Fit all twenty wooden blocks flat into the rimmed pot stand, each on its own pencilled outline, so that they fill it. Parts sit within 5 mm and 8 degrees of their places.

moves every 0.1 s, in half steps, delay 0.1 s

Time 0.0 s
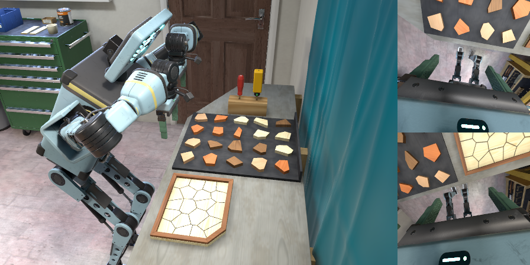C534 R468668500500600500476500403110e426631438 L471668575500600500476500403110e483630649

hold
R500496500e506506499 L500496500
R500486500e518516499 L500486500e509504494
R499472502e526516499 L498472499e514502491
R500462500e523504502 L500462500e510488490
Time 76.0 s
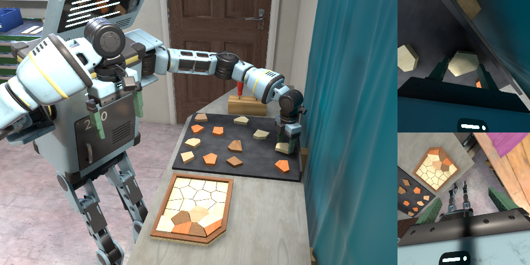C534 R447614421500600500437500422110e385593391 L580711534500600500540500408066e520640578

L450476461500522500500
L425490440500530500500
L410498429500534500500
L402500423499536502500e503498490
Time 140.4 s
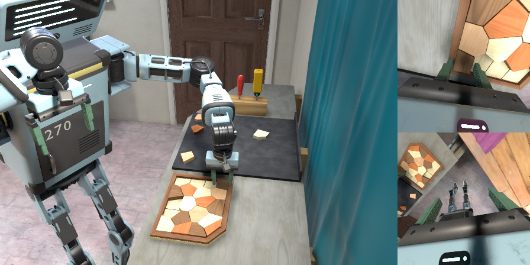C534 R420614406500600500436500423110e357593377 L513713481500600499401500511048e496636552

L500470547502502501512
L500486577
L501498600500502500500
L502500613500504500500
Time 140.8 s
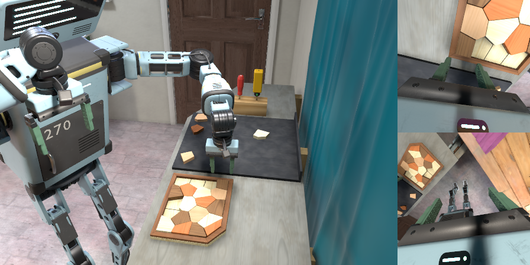C534 R420615406500600500436500423110e357592377 L513707492500600500401500512060e495632563

L501500617500504500500
L501500620500504500500
L501500617
L501500617502504501500
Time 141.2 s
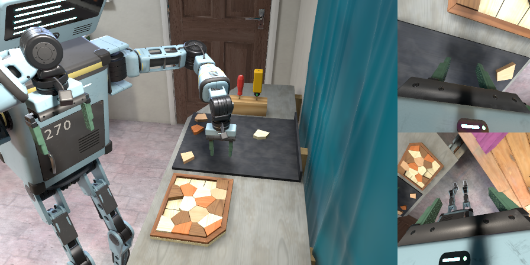C534 R420614406500600500436500423110e357592377 L513707517501600499401501515060e487631586

L501502620
L501506620500502500500
L500512619500504500500
L501520617
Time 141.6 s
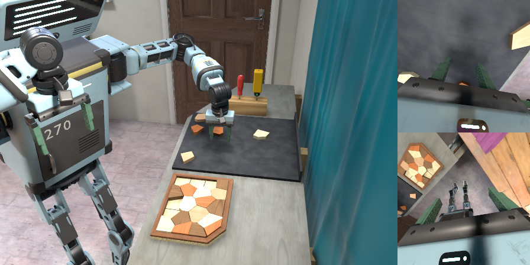C534 R420614406500600500436500423110e357592377 L513707544501600499401501517060e473629605

L502522606502502501500e449496547
L500520592502502501500e456500537
L500514564501502498500
L503506537
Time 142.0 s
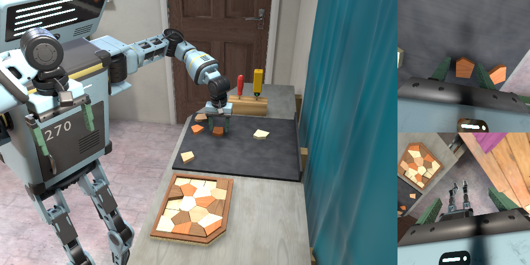C534 R420615406500600500436500423110e357593376 L513712567500600500402500519060e461628615

L498506516
L500500503500500500500
hold
hold
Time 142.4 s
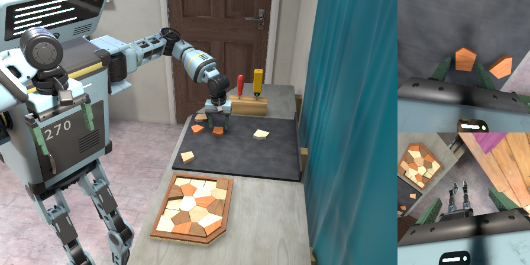C534 R420615406500600500436500423110e357593377 L513713572501600500402501520060e459628617

L498508499499500502500
L496516495
L498516496499500502500
L498514499
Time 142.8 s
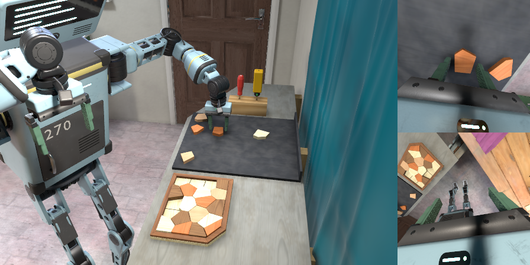C534 R420614406500600500436500423110e357593377 L512715571500600499402500520060e459628617

hold
L500502500
hold
L500500500500500500481
hold
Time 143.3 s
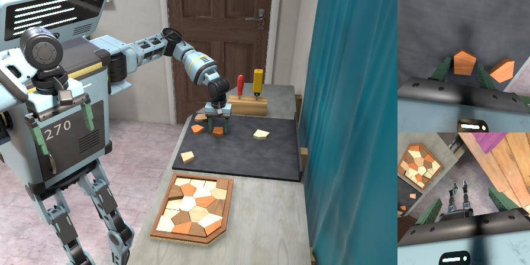C534 R420614406500600500436500423110e357593377 L512716571500600499402500520060e460628616

hold
hold
hold
hold
L500476500
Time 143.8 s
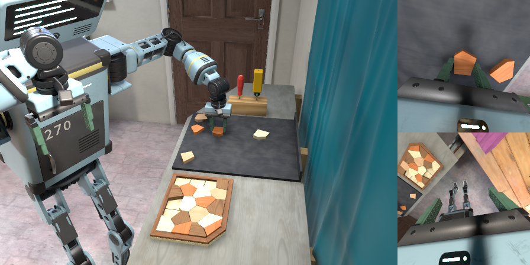C534 R420614406500600500436500423110e357593377 L512716571500600499402500520046e460628616

L500454497
L499452484
L496460462
L492476427
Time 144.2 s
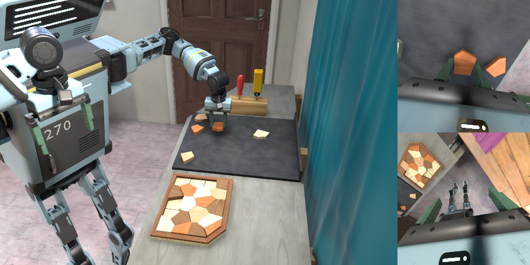C534 R420614406500600500436500423110e357593377 L512707569500600499402500520046e458627617

L488492397500502500500
L485500378500504500500
L484500367
L482500363500502500500
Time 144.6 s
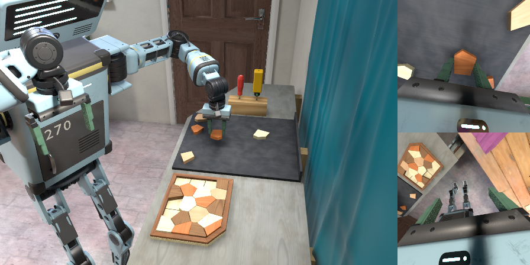C534 R420614406500600500436500423110e357593377 L510705546500600499402500521046e468628610

L483500364500504500500e573504410
L483500364499504502500
L483498364
L481500364500502500500
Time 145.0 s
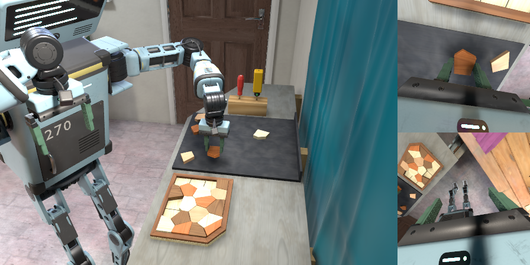C534 R420614406500600500436500423110e357593377 L506706515499600499403499523046e485630589

L483500368500504500500
L485502385
L489506410498502499500e517502416
L493512442
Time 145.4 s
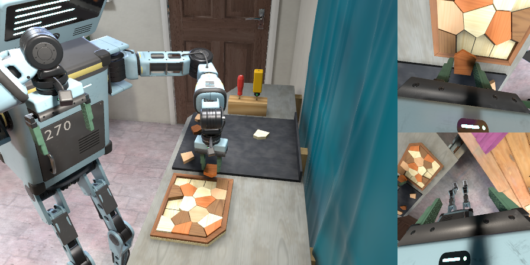C534 R420614406500600500436500423110e357593377 L503706489499600500403499525046e494633564

L496514472
L499516492
L501512498
L502508501
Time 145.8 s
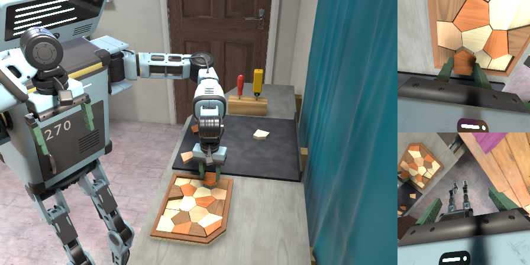C534 R420614406500600500436500423110e357593377 L502709483500600499403500526046e496634556

L500504500
L499502502
hold
hold
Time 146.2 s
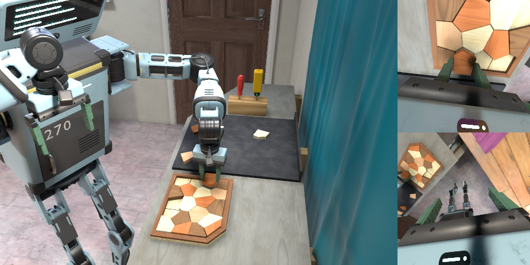C534 R420614406500600500436500423110e357593377 L502710483500600499403500526046e495634556

hold
L500506500
L498512499
L497514500
L500512500
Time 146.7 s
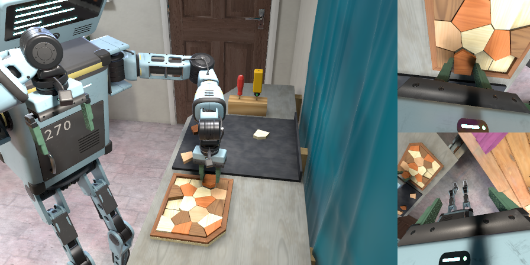C534 R420614406500600500436500423110e357593377 L502712483499600499403500526046e495635556

L501508498
L501504496
L501506496
L501510498
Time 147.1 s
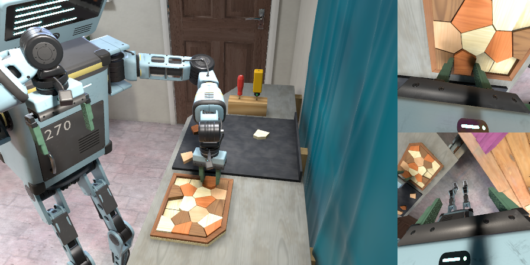C534 R420614406500600500436500423110e357593377 L502713482500600499403500526046e495636555

L500510500
L500504503
hold
L500500500
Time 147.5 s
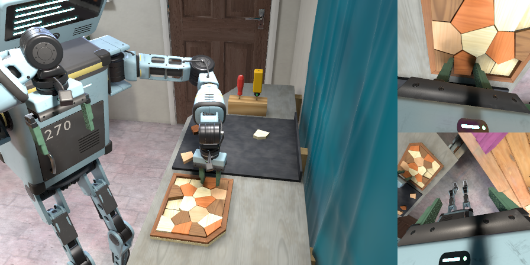C534 R420614406500600500436500423110e357593377 L502715482500600499403500526046e495637555

hold
hold
L500500500502500501510
L500500500500500500506
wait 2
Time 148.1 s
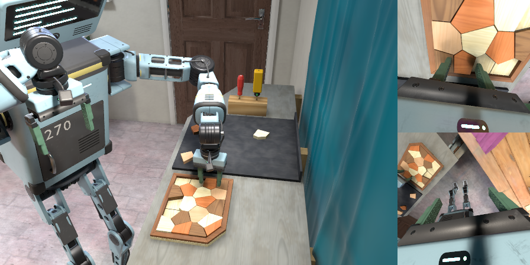C534 R420614406500600500436500423110e357593377 L502715482499600499403500526054e495637555

L500488500
L500468500
L500454510
L498456526502498501500
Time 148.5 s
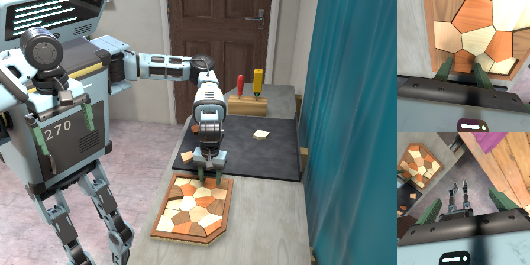C534 R420614406500600500436500423110e357593377 L502712482500600499403500526052e495635555

L497470555502492501518
L493488587500488500500
L493498611500486500500e472484609
L491500627499486502500
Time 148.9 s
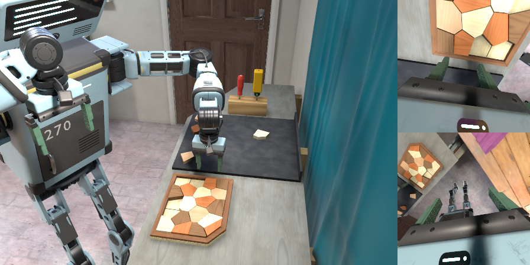C534 R420615406500600500436500423110e357593377 L501705494500600499402500521070e493632568

L491498635500486500500
L488500638502484501500
L488500635502484501500
L491502635500486500500
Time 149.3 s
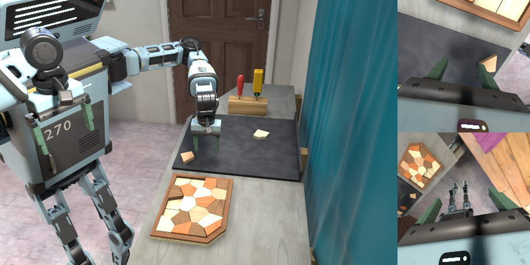C534 R420614406500600500436500423110e357593377 L499705523500600499400500509070e481630595

L491502635500486500500
L489500636502484501500
L489502633502484501500e396490570
L491508635500484500500e395492559
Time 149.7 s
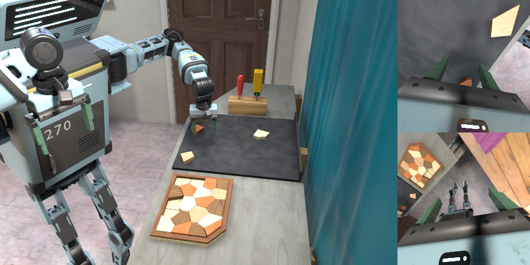C534 R420614406500600500436500423110e357593377 L496705553500600499400500498070e460627616

L492516633500486500500e402490545
L489524636502486501500e414490533
L490526622500486500500e429492522
L493524601500488500500e449494515
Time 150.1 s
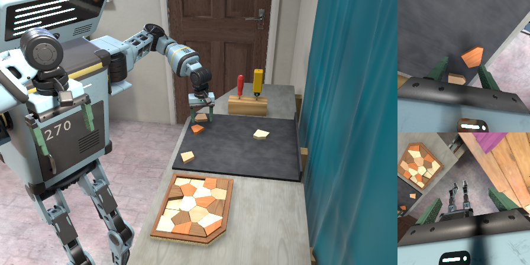C534 R420615406500600500436500423110e357593377 L494708583499600498401499486070e438625627

L493520574503492500500
L498510540
L500506517500498500500
L501500506500498500500
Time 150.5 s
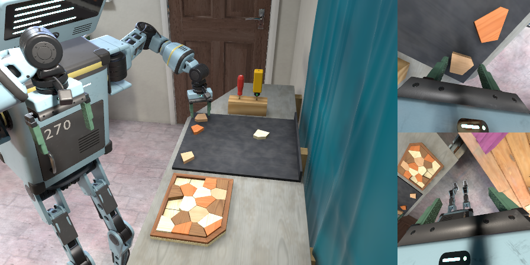C534 R420614406500600500436500423110e357592377 L492712599500600499402500480070e430624629

hold
hold
hold
L500510500
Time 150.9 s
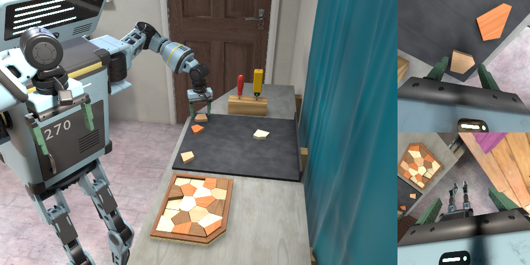C534 R420614406500600500436500423110e357592377 L492712600500600498402500479070e430624629

L500518500503498500500
L500516500
L501514498500500500500
L500508500
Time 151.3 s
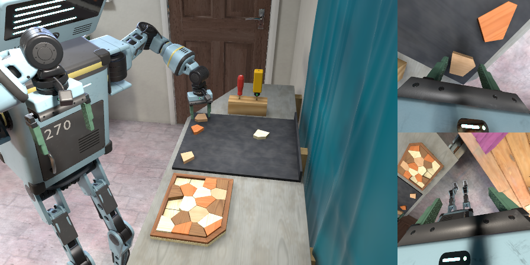C534 R420614406500600500436500423110e357592377 L492716600500600500402500478070e431624629

hold
hold
L500500500500500500483
hold
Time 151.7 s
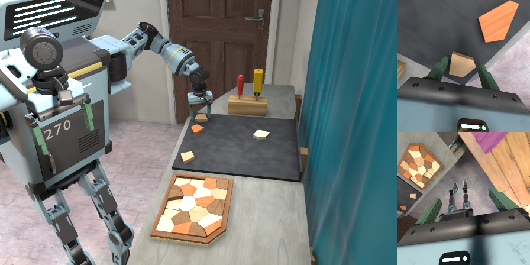C534 R420614406500600500436500423110e357592377 L492716600500600499402500478062e432624629

hold
hold
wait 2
L500476500
L500452497e480496503
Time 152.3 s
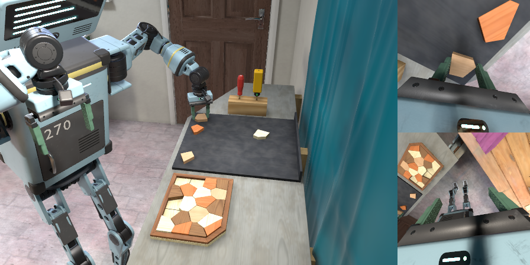C534 R420614406500600500436500423110e357592377 L492716600500600499402500478058e432624629

L499450482500494500500e486498502
L500458463500488500500
L501474431500478500500
L499492400499468502500
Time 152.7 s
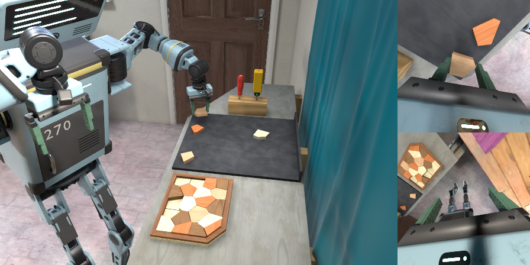C534 R420614406500600500436500423110e357592377 L492705594501600500404500472058e429623629

L499500380499464502500e569516481
L499500370500462500500e583522471
L498500367500462500500
L498500367500462500500
